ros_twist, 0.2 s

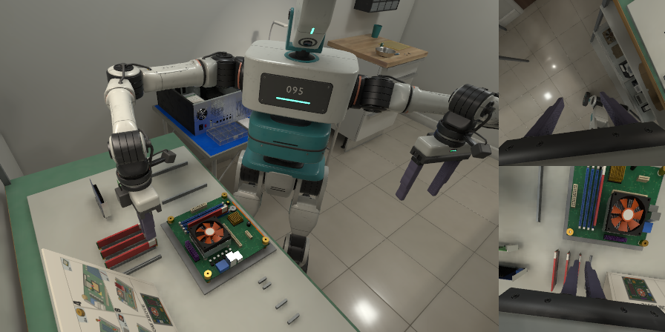R 538 -285 96, 0 1 -100, 65 76 1, 15. L 299 368 199, 0 0 -100, 45 -89 0, 90. Base. Camera 950 28 703, -77 -13 -63, -23 97 7

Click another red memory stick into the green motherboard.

right_twist: {linear: {x: 0.119, y: -0.123, z: -0.040}, angular: {x: 0.00, y: 0.00, z: 0.00}}
right_gripper: {position: 0.015}
left_twist: {linear: {x: 0.000, y: 0.000, z: 0.000}, angular: {x: 0.00, y: 0.00, z: 0.00}}
left_gripper: {position: 0.090}
cmd_vel: {linear: {x: 0.000, y: 0.000}, angular: {z: 0.00}}
